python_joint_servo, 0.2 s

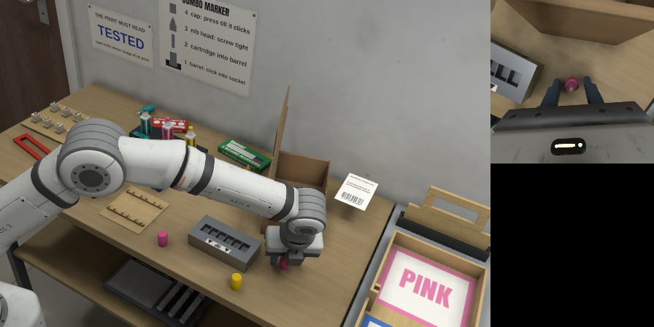R joints 69 44 71 19 65 86, 355 -594 22, 28 9 -96, 29 -96 0, 42. Torso joints 303. Base. Camera -329 -614 819, 77 15 -63, 26 -96 9
arm.servo_j([1.209, 0.764, 1.238, 0.328, 1.141, 1.496])
arm.gripper.move(0.042)
torso.move(0.303)
base.move(0.000, 0.000, 0.000)

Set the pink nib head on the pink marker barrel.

arm.servo_j([1.209, 0.766, 1.239, 0.328, 1.137, 1.495])
